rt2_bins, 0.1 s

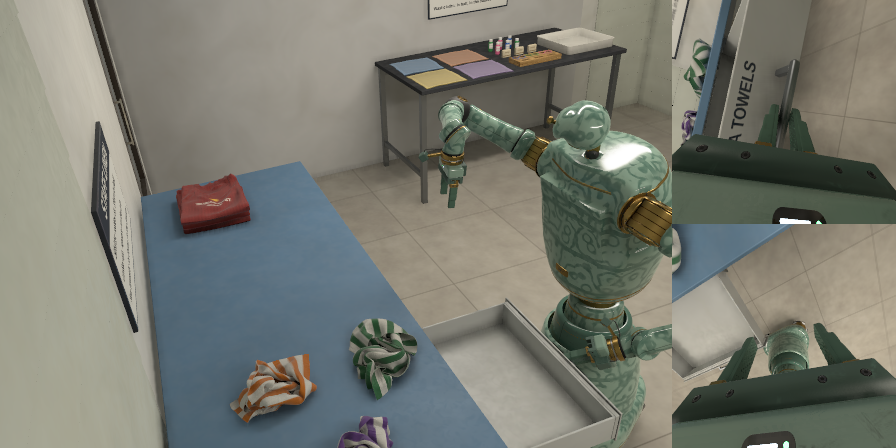R 457 -196 1087, 9 -2 -100, -23 -97 0, 80. L 290 223 705, 76 -49 -43, -49 0 -87, 16. Base. Camera 1226 1242 1986, -23 -83 -51, -94 32 -9

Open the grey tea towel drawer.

0 128 128 128 128 128 128 70 127 129 128 128 128 128 171 128 128 128
